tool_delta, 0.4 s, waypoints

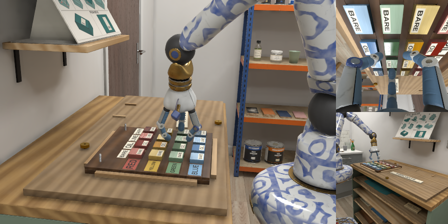R 43 334 930, 4 96 28, -79 -14 60, 46, tips 0 -31 147, 30 18 147, -23 13 145. Base. Camera 418, 1 28 96, 100 -3 0

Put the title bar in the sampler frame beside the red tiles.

R492504473500500500499t500500500i497498499m497502501 B500500500
